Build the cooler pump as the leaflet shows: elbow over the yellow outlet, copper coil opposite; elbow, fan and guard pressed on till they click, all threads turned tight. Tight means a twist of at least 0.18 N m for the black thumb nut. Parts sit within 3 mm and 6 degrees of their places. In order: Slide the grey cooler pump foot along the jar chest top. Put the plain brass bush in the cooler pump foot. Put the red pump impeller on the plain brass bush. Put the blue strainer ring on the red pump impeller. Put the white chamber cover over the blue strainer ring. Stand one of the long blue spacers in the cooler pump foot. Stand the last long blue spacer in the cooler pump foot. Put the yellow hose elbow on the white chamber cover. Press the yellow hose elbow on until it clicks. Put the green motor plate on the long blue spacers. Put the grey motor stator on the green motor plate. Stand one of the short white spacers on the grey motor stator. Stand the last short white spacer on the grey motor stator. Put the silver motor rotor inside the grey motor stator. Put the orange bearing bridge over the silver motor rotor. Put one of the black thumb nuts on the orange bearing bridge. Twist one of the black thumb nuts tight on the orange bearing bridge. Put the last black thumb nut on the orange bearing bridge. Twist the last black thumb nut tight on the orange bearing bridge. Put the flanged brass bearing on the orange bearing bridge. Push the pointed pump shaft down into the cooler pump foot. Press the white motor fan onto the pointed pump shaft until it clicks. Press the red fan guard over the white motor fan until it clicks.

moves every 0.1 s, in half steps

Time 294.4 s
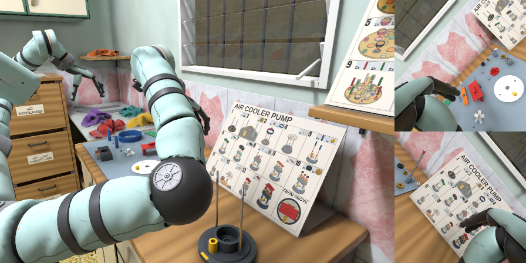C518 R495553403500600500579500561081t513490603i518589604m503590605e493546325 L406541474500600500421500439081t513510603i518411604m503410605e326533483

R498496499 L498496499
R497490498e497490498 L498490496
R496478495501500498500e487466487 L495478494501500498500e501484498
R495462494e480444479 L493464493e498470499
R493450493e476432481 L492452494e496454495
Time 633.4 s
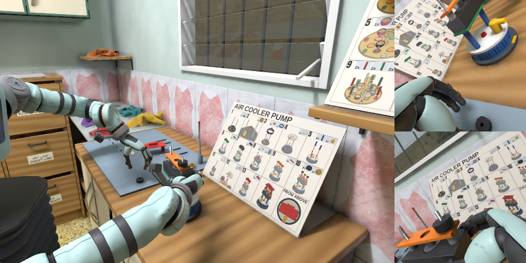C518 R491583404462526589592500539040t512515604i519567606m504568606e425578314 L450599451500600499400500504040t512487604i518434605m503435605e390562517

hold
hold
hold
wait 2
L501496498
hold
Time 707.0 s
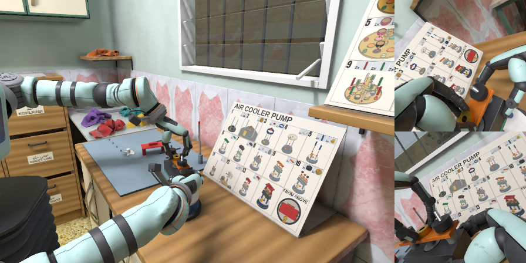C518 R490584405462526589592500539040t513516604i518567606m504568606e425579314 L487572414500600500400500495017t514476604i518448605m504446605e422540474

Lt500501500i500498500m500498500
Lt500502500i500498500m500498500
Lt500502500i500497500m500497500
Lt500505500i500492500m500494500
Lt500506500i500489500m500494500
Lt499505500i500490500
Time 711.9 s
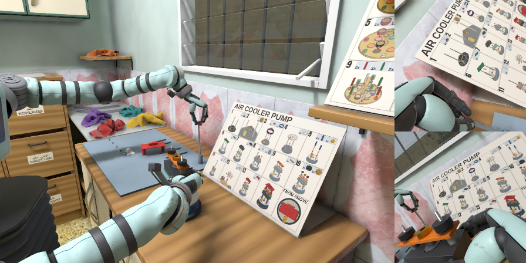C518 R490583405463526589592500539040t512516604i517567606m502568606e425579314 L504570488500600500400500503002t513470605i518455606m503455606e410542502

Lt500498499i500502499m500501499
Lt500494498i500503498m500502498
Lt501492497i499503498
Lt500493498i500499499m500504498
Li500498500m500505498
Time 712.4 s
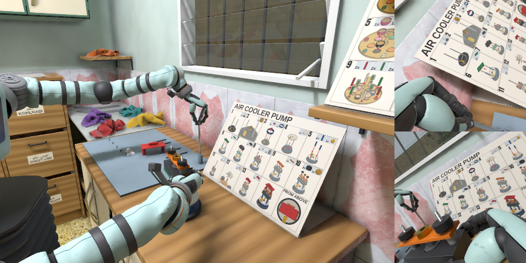C518 R490583405462526589592500539040t512516604i517567606m502568606e425579314 L504570488500600500400500503000t513468604i517461604m503455606e410542502

Li500499500
hold
hold
L495488493
L495476488
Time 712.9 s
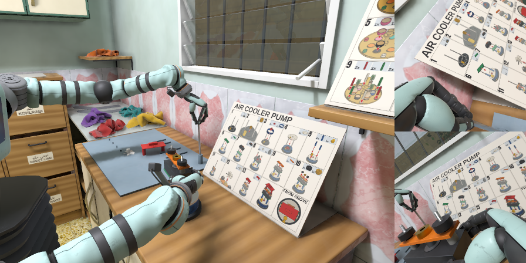C518 R490583405462526589592500539040t512516604i517567606m502568606e425579314 L504569487500600500400500504000t513469604i517461604m503455606e410542503

L496464491
L497458494
L497468496t501493498i500501499
Lt501492498
Lt501491497m501505498
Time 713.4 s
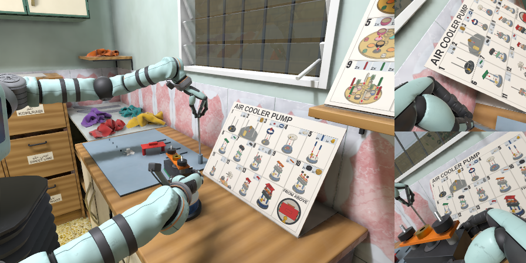C518 R490583405462526589592500539040t512516604i517567606m502568606e425579314 L504562486500600500400500503000t513469605i517461604m503455606e410538502

Li500501499
L497492496t501490497i500502499
L497468494
L494444485
L489430462500502500500m501506498
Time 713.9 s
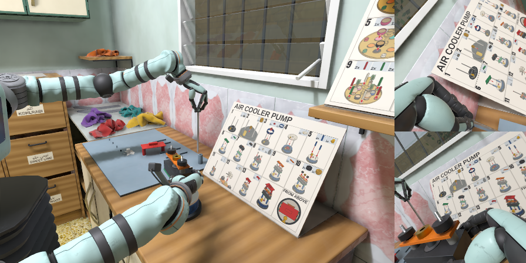C518 R490583405462526589592500539040t512516604i517567606m502568606e425579314 L503555484500600500400500504000t512469605i517462604m503455606e411535501

L483428436
L478438417500502500500e511464481
L476450408500504500500
L476456404
L475458401499502502500m500506497
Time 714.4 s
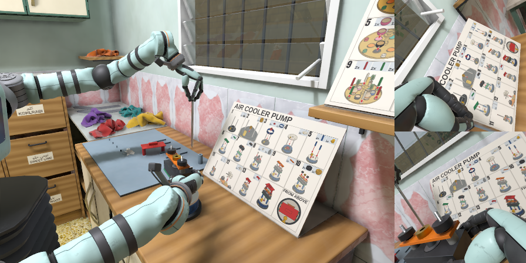C518 R490583405462526589592500539040t512516604i517567606m502568606e425579314 L498540461501600500400501506000t512469605i517462604m504455607e414526496

L474456403499504502500
L476456404
L476456404500504500500i500502499
L474456403500504500500m501506497
L474458403500504500500t501489497
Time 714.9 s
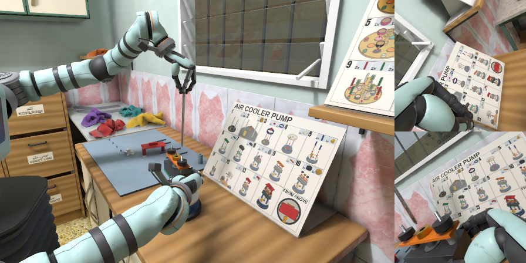C518 R490583405462526589592500539040t512516604i517567606m502568606e425579314 L491529434500600500400500509000t513469605i518462604m503456606e418518484

L476458404m501507497
L478462409498504499500
L479472419
L483500445
Rt502537485i500472493m501484495 L489526471
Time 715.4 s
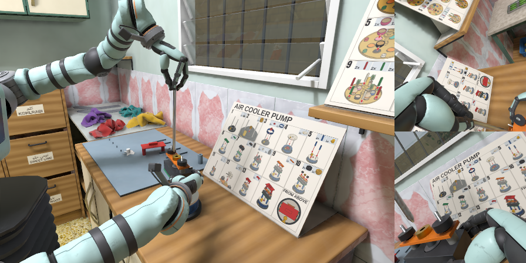C518 R490583405462526589592500539040t512516604i517567606m502568606e425579314 L487525414500600500401500512000t513469605i518462604m504456607e420511470

L493522487
L497506496499502502500
hold
L496496500500500500500
hold
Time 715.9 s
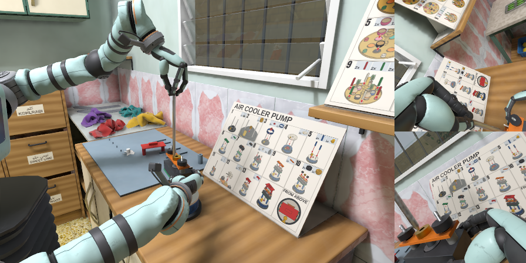C518 R490583405462526589592500539040t512515604i519567606m503568606e425578314 L487527413500600500401500512000t513469605i518462604m504456607e420513470

hold
L498496499506500497500
L497494498510500494500
L495494497510500494500
L497494498510500494500
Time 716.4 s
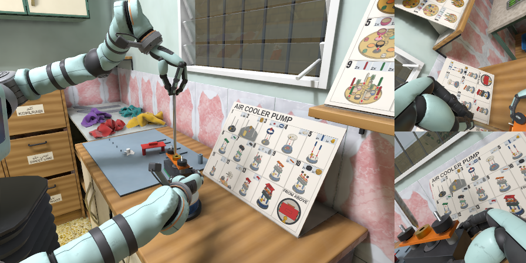C518 R490583405462526589592500539040t512515604i519567606m503568606e425578314 L487527413503600506401503512000t513469605i518462604m504456607e420512469

hold
L497496498504500497500
hold
hold
L497502498503500499500
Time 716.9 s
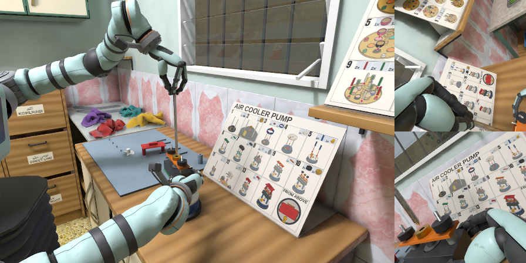C518 R490583405462526589592500539040t512515604i519567606m503568606e425578314 L487527413505599509401504512000t513469605i518462604m504456607e420512468

L497506498
L497510498503500499500
L497512498
L497514498
L496514500
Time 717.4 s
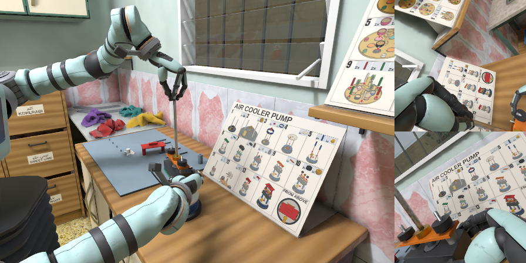C518 R490583405462526589592500539040t512515604i519567606m503568606e425578314 L487531413505599511401504512000t513469605i518462604m504456607e421513469

hold
hold
hold
L498520499
L498546499
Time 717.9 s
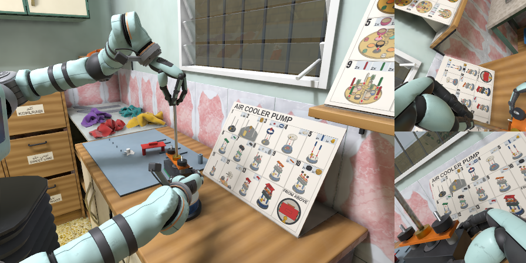C518 R490583405462526589592500539040t512516604i519567606m503568606e425578314 L487535413505599511401504512000t513469605i518462604m504456607e421515470

L497558498t501490497m500508496
L497558498
Rt503537485 L497560498
L497560498
L497554498
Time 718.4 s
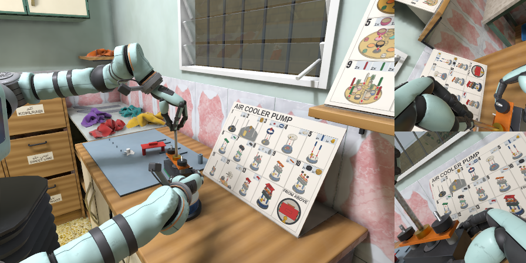C518 R490583405462526589592500539040t512515604i519567606m503568606e425578314 L486553413505599511401504512000t513469605i518462604m503456607e422525473

L498544499
L498534499
L496528500
L496526500
L498528499
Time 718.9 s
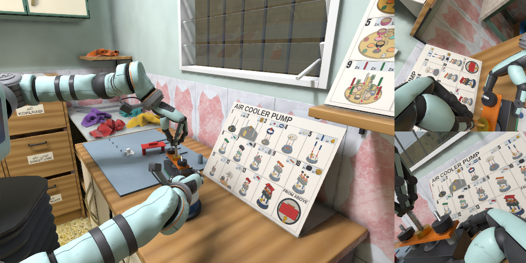C518 R490583405462526589592500539040t512515604i519567606m503568606e425578314 L486563413505599511401504512000t513469605i518462604m503456607e422532474

L497526498
L497524498
L497514498
hold
hold
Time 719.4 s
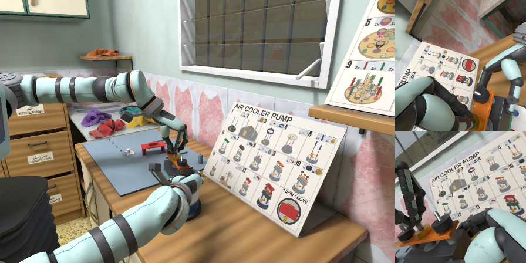C518 R490583405462526589592500539040t512515604i519567606m503568606e425578314 L486567413505599511401504512000t513469605i518461604m503456607e422535474

Lt500495499i500501500m501504498
Lt500501500i500499500m500501500
Lm500499500
Lt500502500i500498501m500499500
Lt500502500i500497501m500498499
